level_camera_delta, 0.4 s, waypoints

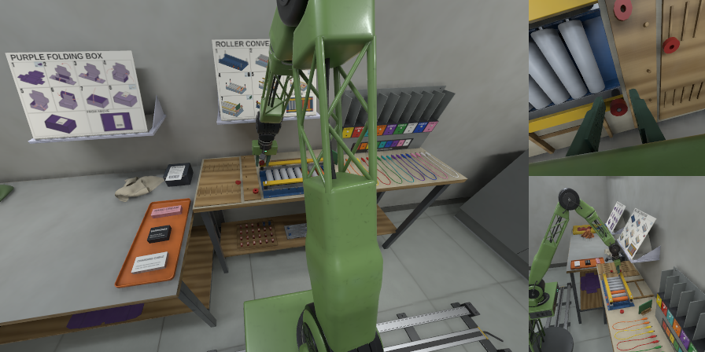R -12 546 701, -11 99 13, -98 -9 -15, 40. Base. Camera 627, 0 66 75, 100 0 0

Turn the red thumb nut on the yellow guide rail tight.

R498503515505474487500
